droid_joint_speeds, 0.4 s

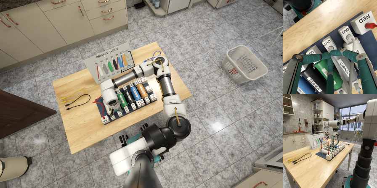R joints 83 23 -95 113 -101 85 -116, 352 28 124, 0 1 -100, 89 45 0, 0, tips 0 -3 199, 9 2 200, -5 4 200. Torso joints 382. Base. Camera 46 -30 1122, 32 -16 -93, -44 -90 0

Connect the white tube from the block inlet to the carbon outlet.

[-0.01, -0.03, 0.00, -0.03, 0.00, 0.00, 0.00, 0.97, 0.000, -0.021, 0.010, 0.025, 0.013, 0.015, -0.023, 0.014, 0.015, 0.000, 0.000, 0.000, 0.000]
